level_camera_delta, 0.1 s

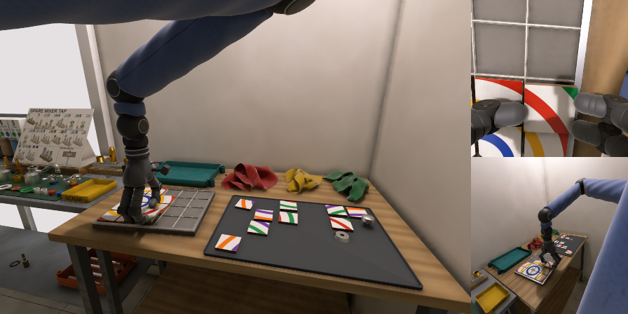R -267 350 574, 0 100 1, -13 1 -99, 46, tips 0 -35 159, 15 34 160, -15 33 160. Base. Camera 390, 0 29 96, 100 1 0

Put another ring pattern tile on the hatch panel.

R500502500500500500485t500504498i500498499m500497499
